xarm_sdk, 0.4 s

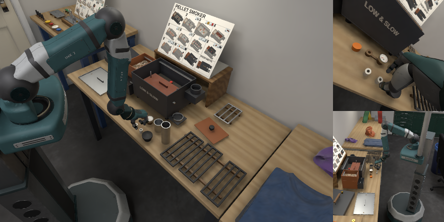R 439 115 798, 0 0 -100, 97 26 0, 20, tips 15 23 124, 16 71 125, 6 44 74. Base. Camera 306 -643 1658, 24 67 -70, 94 -34 1
arm.set_servo_cartesian([438.7, 115.4, 797.6, -179.8, 0.0, 104.8])
arm.set_gripper_position(175)
arm.move_thumb(15.1, 22.5, 124.2)
arm.move_index(15.5, 70.9, 125.0)
arm.move_middle(6.3, 43.6, 74.2)
base.move(0.0, 0.0, 0.0)

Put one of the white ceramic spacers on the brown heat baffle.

arm.set_servo_cartesian([438.8, 116.4, 764.7, -180.0, -0.3, 104.8])
arm.set_gripper_position(174)
arm.move_thumb(15.3, 22.7, 124.3)
arm.move_index(15.4, 71.2, 125.1)
arm.move_middle(6.3, 43.9, 74.3)
